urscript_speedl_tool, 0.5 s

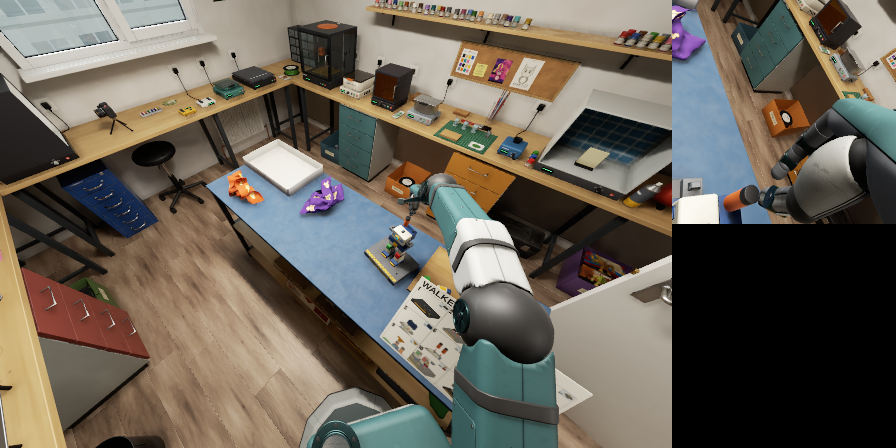R 268 595 531, 3 100 0, 12 0 99, 3, tips 15 34 125, 15 60 126, 7 44 74. Base. Head 77 52. Camera 1688, 0 79 62, 100 0 0

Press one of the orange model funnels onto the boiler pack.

speedl(in_tool([0.000, -0.001, 0.011, 0.01, 0.03, 0.04]), a=5)
rq_move(255)
set_thumb([0.001, 0.014, -0.002])
set_index([0.003, -0.017, -0.002])
set_middle([0.000, 0.000, 0.000])
set_base([0.000, 0.000, 0.000])
set_head([0.00, 0.00])
